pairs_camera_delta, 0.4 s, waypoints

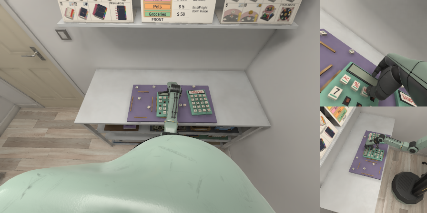R 81 -112 1056, 0 45 89, 5 -89 45, 20, tips 19 28 148, 20 83 150, 8 52 89, -13 48 79. Base. Camera 1754, 0 -53 -85

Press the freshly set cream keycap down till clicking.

position x=+0 y=+6 z=+6 rotation rx=+0.1 ry=+0.1 rz=+0.0 grip=-1 thumb thumb_x=+0 thumb_y=+1 thumb_z=+0 index index_x=+0 index_y=+0 index_z=+0 middle middle_x=+0 middle_y=+0 middle_z=+0 ring ring_x=+0 ring_y=+0 ring_z=+0 | base forward=+0 left=+0 turn_left=+0.0
